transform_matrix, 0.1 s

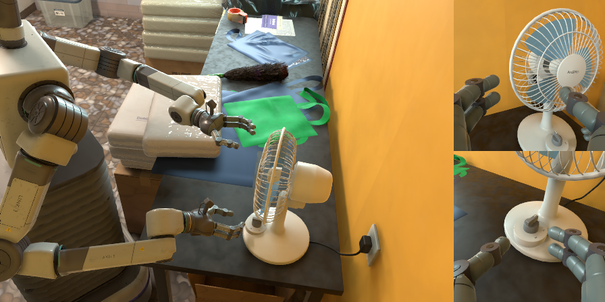R 393 -536 84, 89 -23 -40, -19 -97 14, 46, tips 0 -32 145, 12 30 147, -12 31 147. L 515 -407 267, 31 -95 4, -95 -31 -2, 72, tips 0 45 146, 12 -44 147, -12 -44 147. Camera -55 -1037 991, 46 57 -68, 80 -60 4
right matrix: 0.417 -0.193 0.888 0.393 0.047 -0.971 -0.233 -0.536 0.908 0.139 -0.396 0.084; gripper: 0.046; thumb: 0.000 -0.032 0.145; index: 0.012 0.030 0.147; middle: -0.012 0.031 0.147
left matrix: -0.033 -0.950 0.312 0.515 0.032 -0.313 -0.949 -0.407 0.999 -0.021 0.041 0.267; gripper: 0.072; thumb: 0.000 0.045 0.146; index: 0.012 -0.044 0.147; middle: -0.012 -0.044 0.147

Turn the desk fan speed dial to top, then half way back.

right matrix: 0.415 -0.193 0.889 0.394 0.048 -0.971 -0.233 -0.536 0.908 0.140 -0.394 0.086; thumb: 0.000 -0.032 0.146; index: 0.012 0.031 0.147
left matrix: -0.034 -0.950 0.312 0.516 0.033 -0.313 -0.949 -0.407 0.999 -0.022 0.042 0.269; index: 0.012 -0.045 0.147; middle: -0.012 -0.045 0.147
